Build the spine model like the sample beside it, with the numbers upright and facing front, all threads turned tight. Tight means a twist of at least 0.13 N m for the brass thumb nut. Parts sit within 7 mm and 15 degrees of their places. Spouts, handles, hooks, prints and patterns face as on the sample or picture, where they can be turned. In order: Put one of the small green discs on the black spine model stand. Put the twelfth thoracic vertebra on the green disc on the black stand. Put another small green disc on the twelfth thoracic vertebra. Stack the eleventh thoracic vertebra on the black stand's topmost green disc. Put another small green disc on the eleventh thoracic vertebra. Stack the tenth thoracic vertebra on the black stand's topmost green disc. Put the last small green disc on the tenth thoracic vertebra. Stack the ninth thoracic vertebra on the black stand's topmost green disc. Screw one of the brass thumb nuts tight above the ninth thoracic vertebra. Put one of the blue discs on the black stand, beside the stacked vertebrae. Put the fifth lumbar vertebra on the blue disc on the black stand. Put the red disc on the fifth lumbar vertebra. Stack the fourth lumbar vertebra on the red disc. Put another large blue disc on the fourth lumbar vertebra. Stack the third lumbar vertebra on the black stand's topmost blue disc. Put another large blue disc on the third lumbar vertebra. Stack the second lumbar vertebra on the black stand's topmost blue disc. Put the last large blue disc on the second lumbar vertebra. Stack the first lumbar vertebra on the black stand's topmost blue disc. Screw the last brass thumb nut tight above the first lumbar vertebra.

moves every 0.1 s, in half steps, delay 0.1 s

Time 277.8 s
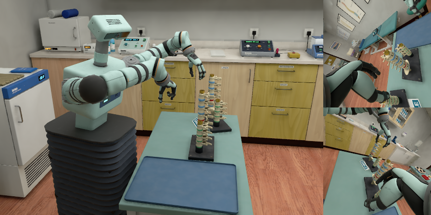C521 R505608556485597520580500560031t513510605i513569606m505537562e444570479 L544599617510599509434500575045t513490604i520432605m505432605e510577700

done
